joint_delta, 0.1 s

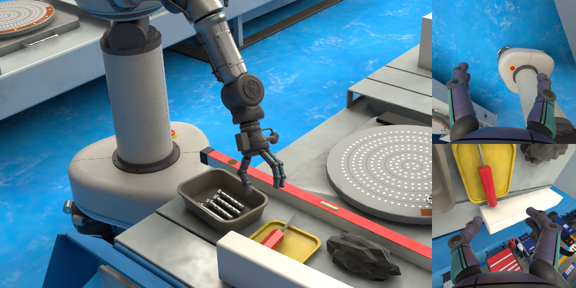R joints 119 50 -21 75 87 15 -109, 277 -581 193, 15 -57 -81, 77 -45 46, 56, tips 0 -34 96, 8 33 97, -8 33 97. L joints 83 62 102 135 91 96 -17, 245 180 293, 0 0 -100, 0 -100 0, 83, tips 0 50 96, 8 -49 97, -8 -49 97. Torso joints 9. Camera 205 -1578 877, -1 86 -51, 100 -3 -6

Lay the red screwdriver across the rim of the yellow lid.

done
